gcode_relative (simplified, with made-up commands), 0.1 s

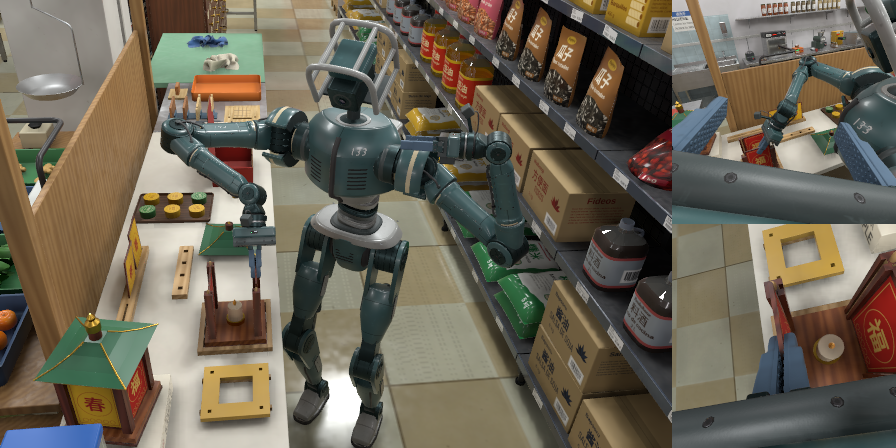R 449 -74 183, 54 35 -76, 55 -83 0, 3. L 236 233 548, 24 -97 -7, -93 -20 -32, 110. Base. Camera 1482 619 1154, -76 -35 -55, -43 90 4

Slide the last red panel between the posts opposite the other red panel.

T1 G91 G1 X-0.3 Y-0.3 Z-4.9 A0.0 B0.0 C0.0 S0.1
